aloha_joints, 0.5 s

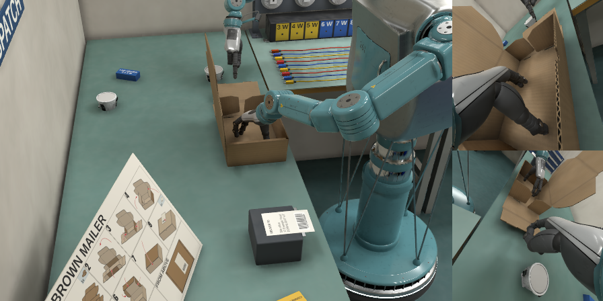R joints 72 81 -86 91 119 -52 -70, 426 -424 828, -3 -6 -100, 45 89 -7, 0, tips 33 78 94, 29 110 121, 6 41 64. L joints 78 19 -101 90 54 -36 23, 479 -38 775, 2 -2 -100, -47 88 -3, 96, tips 15 12 122, 21 -106 124, 4 -106 125. Torso joints 270. Base. Camera 915 1273 1753, -21 -78 -59, -96 27 -1
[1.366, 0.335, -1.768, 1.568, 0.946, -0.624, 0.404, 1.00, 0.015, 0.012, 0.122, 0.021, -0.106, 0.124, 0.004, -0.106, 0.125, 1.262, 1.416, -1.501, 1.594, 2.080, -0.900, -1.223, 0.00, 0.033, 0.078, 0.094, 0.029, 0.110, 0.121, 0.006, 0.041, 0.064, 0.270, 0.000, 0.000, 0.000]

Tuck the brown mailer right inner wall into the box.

[1.358, 0.325, -1.784, 1.541, 0.968, -0.627, 0.388, 0.92, 0.015, 0.007, 0.123, 0.021, -0.106, 0.125, 0.004, -0.096, 0.127, 1.306, 1.372, -1.613, 1.570, 2.094, -0.828, -1.238, 0.00, 0.033, 0.078, 0.095, 0.030, 0.111, 0.121, 0.006, 0.040, 0.064, 0.269, 0.000, 0.000, 0.000]
